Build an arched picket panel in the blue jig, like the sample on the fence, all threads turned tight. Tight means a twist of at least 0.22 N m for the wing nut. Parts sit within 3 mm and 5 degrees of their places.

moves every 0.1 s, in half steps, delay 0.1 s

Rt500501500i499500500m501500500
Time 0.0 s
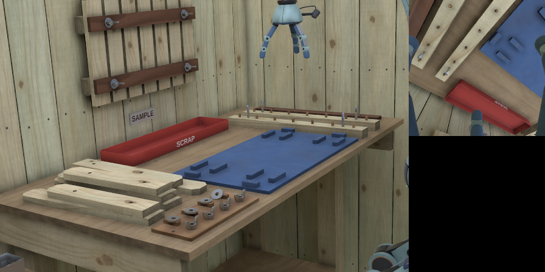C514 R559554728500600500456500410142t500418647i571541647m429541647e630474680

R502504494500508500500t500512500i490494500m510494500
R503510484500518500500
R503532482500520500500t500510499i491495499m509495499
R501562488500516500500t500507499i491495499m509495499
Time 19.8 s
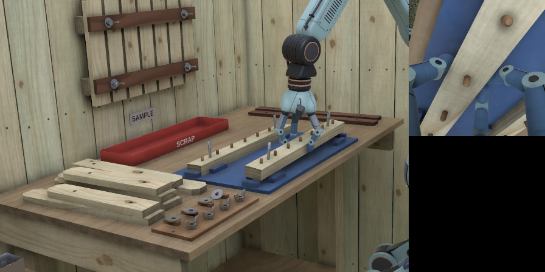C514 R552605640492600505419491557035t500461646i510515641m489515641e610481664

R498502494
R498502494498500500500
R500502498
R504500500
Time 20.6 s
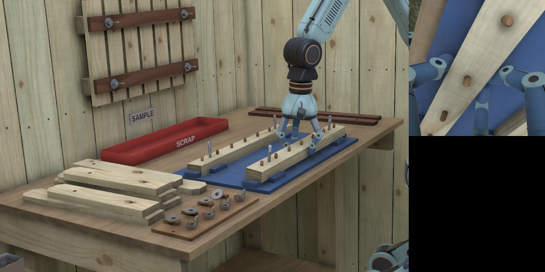C514 R552607639493600503419493558034t500461646i510515641m489515641e609482664

R496510502491500489500
R496508504493500490500
R498506502495500492500
R498504502
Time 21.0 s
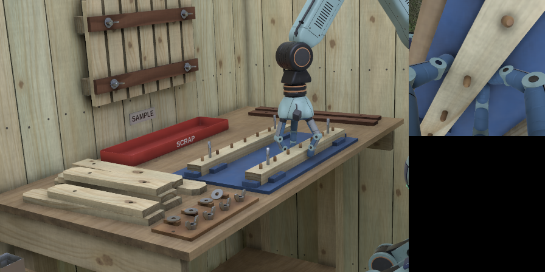C514 R552610639501600498418502558034t500461646i510515641m489515641e605484664

hold
hold
R500502500i491491494m509491494
Rt500521494i496494497m504494497
Rt500512498i508500503m493500503
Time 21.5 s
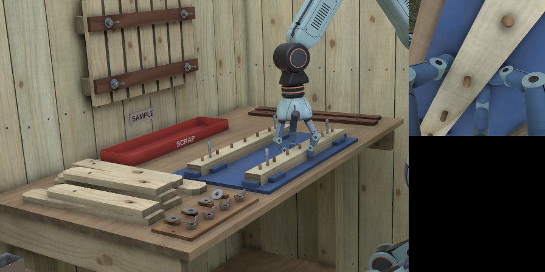C514 R552610639502600497418503558034t500462646i509516640m491516640e605484664

Rt500503501i518505506m483505506
Rt500502501i520506506m480506506
Rt500503500i518505504m482505504
R498500502t500504500i510498502m489498502
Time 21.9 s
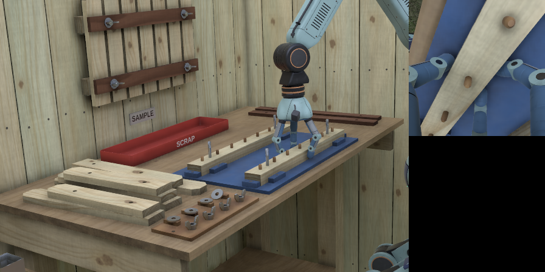C514 R552610639502600497418503558057t500461647i528522646m472522646e605484664

R500486500t500505499i504496500m496496500
R500470500t500506499i500497500m500497500
R498450500t500507499
R498432500t500506499i496497499m504497499
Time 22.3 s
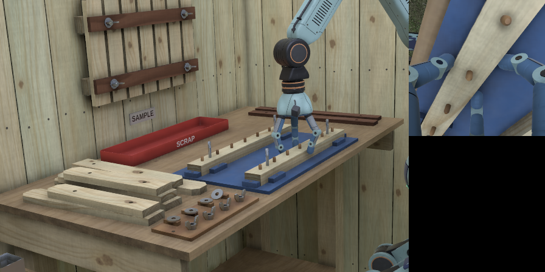C514 R552604639502600497418503558057t500464647i532519647m468519647e608482665

R498422500t500501500i499499500m501499500
R500426502t500498500
R500452500
R500482500
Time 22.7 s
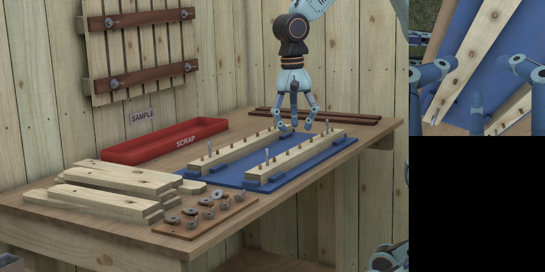C514 R552589640501600497418503558054t500465647i530517647m469518647e617478668

hold
hold
hold
B500501500
B500503500
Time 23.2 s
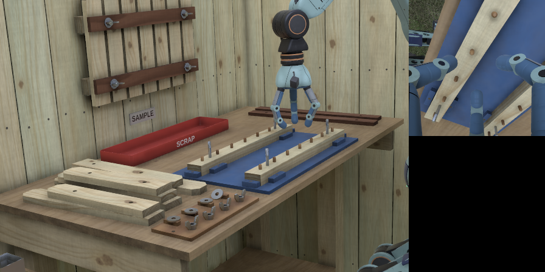C514 R552589639502600497418503558054t500465646i530518647m469518647e617478668

B500506500
B501509500
B501512500
B501514500
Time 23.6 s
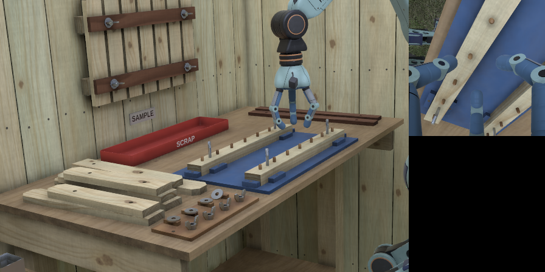C514 R550589636502600497418503558054t500465646i530518647m469518647e615478664

B501516499
B501518499
B501520500
B502523500
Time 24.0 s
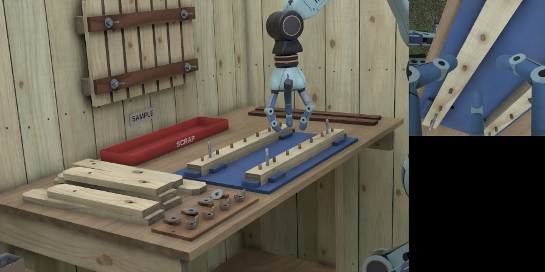C514 R546589630502600497418503558054t500465646i530518647m469518647e611478657

B502525499
B502527499
B502529500
B502531500
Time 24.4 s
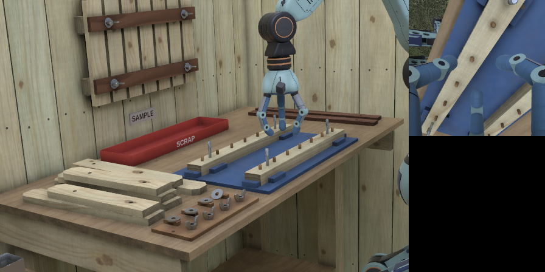C514 R540589620502600497418503558054t500465646i530518647m469518647e605478647

B502533499
B502533499
B502534500
B502536500
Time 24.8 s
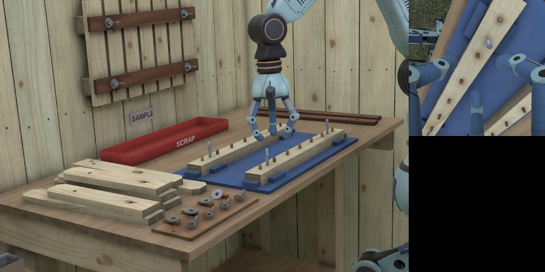C514 R532589607502600497419503558054t500465646i530518647m469518647e598478635

B502537499
B502538499
B503539499
B503539499
